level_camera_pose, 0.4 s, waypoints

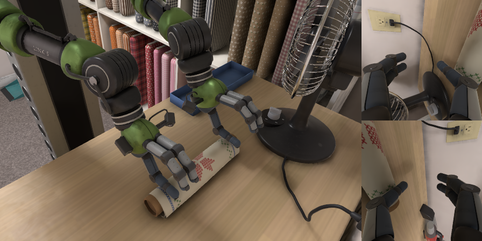R 14 391 274, 65 39 -65, 28 -92 -28, 60, tips 0 -38 145, 12 39 147, -12 39 147. L 154 378 403, 65 39 -65, -28 92 28, 62, tips 0 40 146, 12 -39 147, -12 -39 146. Base. Camera 482, 3 65 76, 100 -4 0
R504598318565539435528408472060t500500500i500500500m500500500 L538594351565539435472592528062t500500500i500500500m500500500 B500500500

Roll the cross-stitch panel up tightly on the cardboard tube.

R513598309565540435528408472063t500497501i500501500m500501500 L538594351565540435472592528063
